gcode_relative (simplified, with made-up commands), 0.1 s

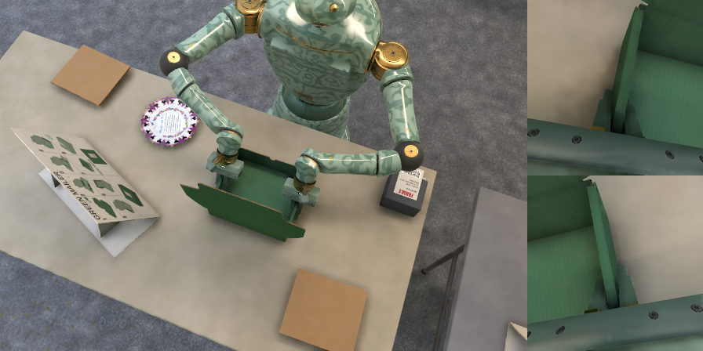R 650 -118 763, 53 3 -85, 5 -100 0, 10. L 636 141 763, 53 2 -85, 6 -100 1, 11. Base. Camera 1118 223 2140, -38 -15 -91, -40 92 1

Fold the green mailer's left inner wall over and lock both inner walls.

T1 G91 G1 X0.0 Y0.0 Z0.0 A0.0 B0.0 C0.0 S9.1
T2 G91 G1 X0.0 Y0.0 Z0.0 A0.0 B0.0 C0.0 S9.6
